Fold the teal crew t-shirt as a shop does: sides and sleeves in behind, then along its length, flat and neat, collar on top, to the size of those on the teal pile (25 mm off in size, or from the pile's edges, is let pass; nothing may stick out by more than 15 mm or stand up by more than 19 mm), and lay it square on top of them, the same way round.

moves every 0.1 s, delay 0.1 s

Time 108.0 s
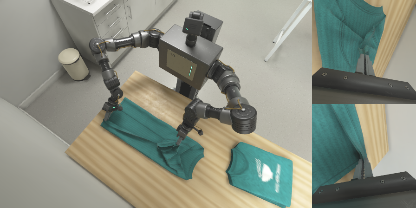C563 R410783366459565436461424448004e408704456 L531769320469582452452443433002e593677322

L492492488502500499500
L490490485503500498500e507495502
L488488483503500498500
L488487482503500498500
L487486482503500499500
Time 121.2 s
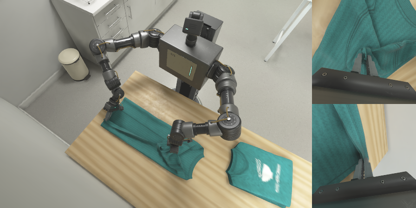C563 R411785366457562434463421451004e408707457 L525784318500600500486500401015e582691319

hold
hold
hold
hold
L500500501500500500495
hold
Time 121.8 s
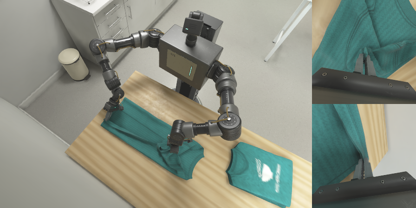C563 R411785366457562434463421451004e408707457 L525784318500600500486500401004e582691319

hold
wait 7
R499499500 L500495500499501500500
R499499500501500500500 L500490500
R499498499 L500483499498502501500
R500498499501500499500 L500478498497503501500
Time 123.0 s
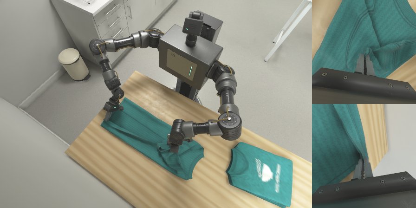C563 R411785366457562434463422450004e408707457 L525783318500600499485499401004e582690319

R499497498501500499500 L500472496496505502500
R499497498502500499500 L498468495496505502500
R498497498503500499500 L497466493496506502500e505477508
R499496498503500498500 L496467491496506501500e502477509
R499497498502500498500 L495469489495506501500
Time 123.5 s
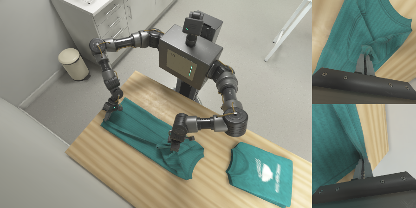C563 R410784365458565436462424448004e408705456 L525769316497600494478493403004e585682321

R499497497502500498500 L493471488495506502500
R498497497503500499500 L492473486495506502500
R498497497503500499500 L491475484495506502500
R498497498502500499500 L490477482495506502500
R498497498502500498500 L489479480495506502500
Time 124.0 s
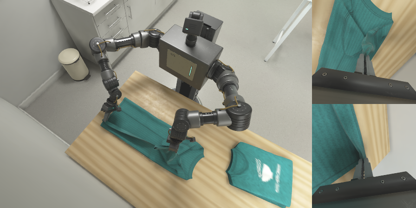C563 R410782364461569439459428444004e409702454 L521755309492599486468484407004e585673326

R498496498502500498500 L487481479495506502500
R499497498503500498500 L486483477495506502500
R499497498503500499500 L486486476495505502500
R499497498503500499500 L486488475495505502500e490495505
R499497498502500499500 L486491477495505502500
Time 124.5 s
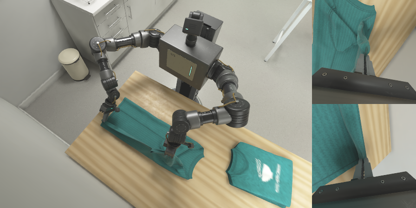C563 R409781363462572442457431441004e410700453 L514746298488597480460476411004e581670328

R499498498502500499500 L488492480496504502500
R499498499501500499500 L491495485497503501500
L494497490498502501500
L497499495
hold
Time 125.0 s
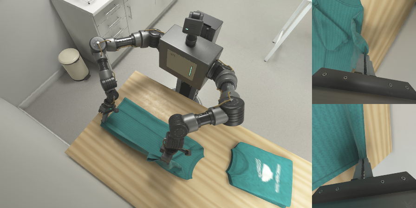C563 R408780362464574444456433440004e411699452 L510744290484596476456471415004e578670329

L500500500
R500500500
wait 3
L498501498499501501500
L497503495497501501500
L495506492496502502500
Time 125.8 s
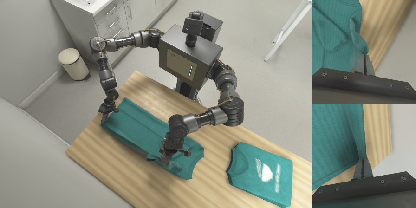C563 R408780362464574444456433440004e410699452 L509744290484595475455470416004e578670329

L493507490495502502500
L492508489495503502500
L493508489494503502500
L494507491495502503500
L496505493496501502500
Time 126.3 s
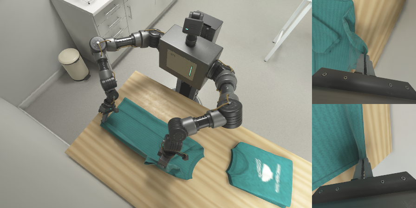C563 R408780362464574444456433440004e410699452 L506748285480593468453462420004e577673327

L499503498497501502500
L502501503
R501501501 L506501508498500501500
R501501502499500501500 L508502512498500501500
R501502502498500501500 L511504515497499502500
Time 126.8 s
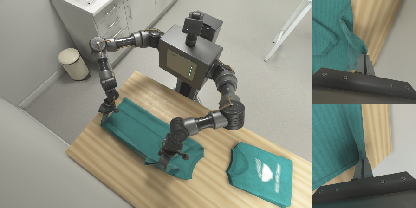C563 R408780362464574443456433440004e410699452 L506749285477591464454458422004e580674326

R501502502498500501500 L513506518497499503500e520497498
R502502502498500501500 L515507520497499503500
R502502502497500502500 L515508521497500503500
R502502503 L515509521496500503500
R501502503498500502500 L514511521496500503500
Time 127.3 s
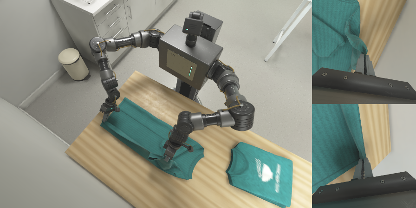C563 R409782364462571440458429443004e409701454 L514753295473587459457451424004e590674324

R501502502498500501500 L514511520496499503500
R501503502497500502500 L514512520496499503500
R502503502 L515513520496499503500
R501502503497500502500 L515513520496499502500e504501499
R501502502 L515514519497499502500e501501499
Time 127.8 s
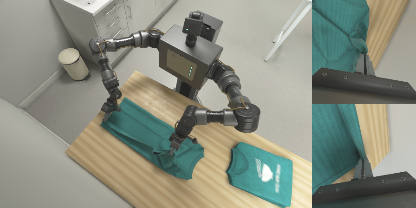C563 R410783365460567438460426446004e409703455 L521759305469582453461444427004e595676323

R501502503497500502500 L514515519497500503500e500502499
R502502502 L513517519496500503500e497506497
R502503503497500501500 L513518518496499503500
R502502502497500501500 L512519516496499503500
R501503502498500502500 L510520514496499503500
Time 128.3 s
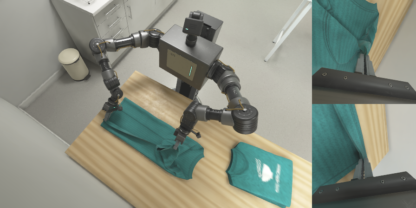C563 R411784366459564435462423449004e408706457 L527767314466578447465437431004e593678322

R501501501498500502500 L508519511
R501501501 L506516508498500501500
L505512505498500501500
R500500501499500500500 L503508504498500501500
R500500501
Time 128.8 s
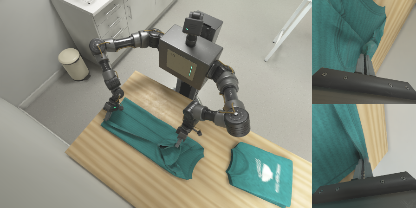C563 R411784366458562434463422450004e407707458 L530774318464575444466434433004e587683321

hold
L500500500
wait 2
R500500500
hold
L500500501
L500501503
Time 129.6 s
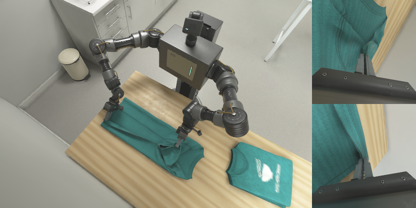C563 R411785366458562434463421450004e407707458 L530774318464575444467434433004e586683321

L501502505499501500500
L501503508499502499500
L501504511499502498500
L501505512499502498500
L501506512498503498500
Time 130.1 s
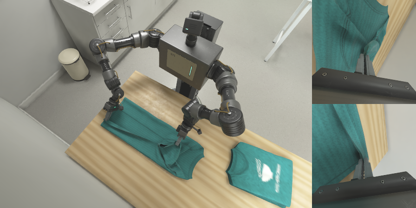C563 R411785366458562434463421450004e407707458 L530776321464574444464433435004e582683322

L501507512498503498500
L501508511498503497500
L501508510498503497500
L502508509498503498500e478502506
L502509508499503498500e479501508
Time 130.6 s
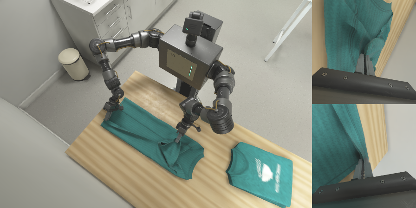C563 R411785366458562434463422450004e407707458 L531780327464574444458433439004e568684325

L502510507499503498500e478500509
L501510506499503497500e478501509
L502509505499503498500e482502508
L502506503499502498500e488503505
L501504502e492503503
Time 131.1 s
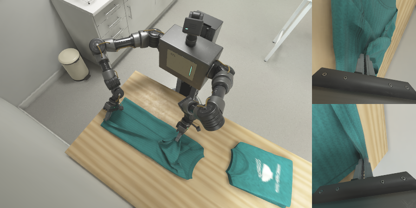C563 R411785366458562434463422451004e407707458 L532784329464574444453433442004e560684328

hold
hold
hold
hold
R500498500501500499510 L501499500501500499510
R500497500503500498519 L501497501502500499512
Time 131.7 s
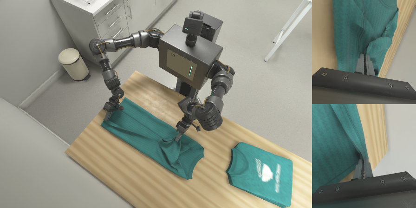C563 R411785366458562434463422450004e407707458 L532785330464575444452434442004e559685329

R500495500504500498500 L501496501503500498500
R501495500505500498530 L501497501503500498513
R500495500505501497500 L501497501503500498500
R500496500505501497512 L501497501504500498508
R500496500504500497500 L500497501504501498500
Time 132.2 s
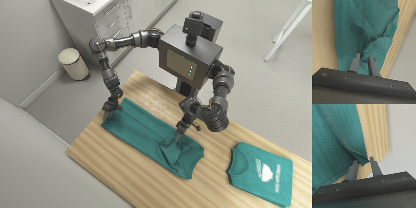C563 R411783366460568439459427445041e409702456 L532783330467578447450438439031e567683326

R500495500504500498500 L501497501504500498500
R501497501505500497500 L502496503505500497500
R501500502506500496505 L503494505507499496504
R502502504508500495500e505489493 L504493507509499495500
R503502505510500493503 L505493507510499495500
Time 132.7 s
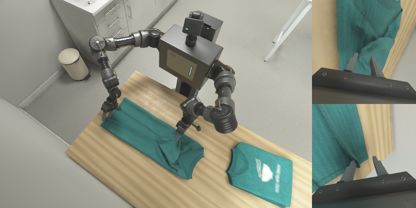C563 R411782367464575445456434439050e410699454 L533781331471584455448446434036e576680324

R504503506513500492500 L505493508510499495500
R504505507515500491504 L505494507509499495504
R503505506516500490500 L504493507509499495500
R503506506516500490504 L504494507509499495500
R503506505516500490500 L503493505507499496500
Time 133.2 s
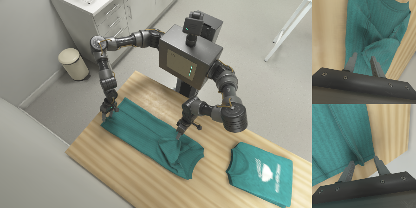C563 R413784370476590463447456427061e414695448 L535778335479592468445462426040e585676324

R503507504515500490504 L502493502504499497500
R502507503515500490500 L500490499504500497500
R501508504515500491504 L499488497505500497500
R501507503515500491500 L497485495506500497500
R501507502513500492500 L496485492507500496500
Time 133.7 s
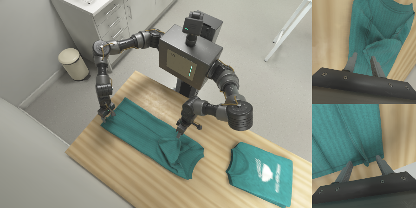C563 R414787371491598485443482420069e418696439 L536774335484596475444471423040e588673325

R501505500510500494500 L494485488507500496500
R500504501507500496500 L492487485507499496500e503494503
R501502503 L490489483507499496500
R503501505 L488489479507500495500
R506500509 L487491476507500495500
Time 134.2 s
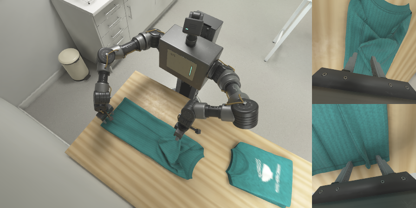C563 R414789372500600500442500418069e424698430 L532767328492599488443485419040e591670326

R508500512 L486492473506500496500e487506499
R510500515 L485494471506500496500e484511497
R511500516 L485496472505500496500
R511500516 L487497478504500497500
R511500516 L491498485
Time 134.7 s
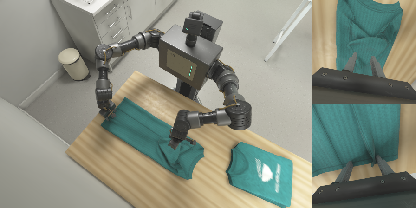C563 R419789379500600500442500418069e420697437 L525764315499600498442498419040e583674326

R511500517 L495498492501500500500
R511500516
R511500515
R510500514
R508500512
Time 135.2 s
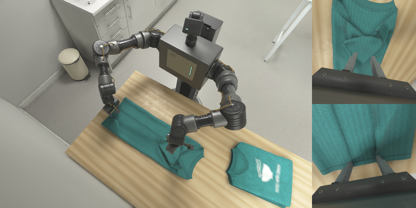C563 R424790386500600500442500418069e416696443 L523763313500600500442500419040e581674326

R505499509 L500500500
R503496504500503500500
R502491501500505500497
R501484500500509500500
R502478501500512499496
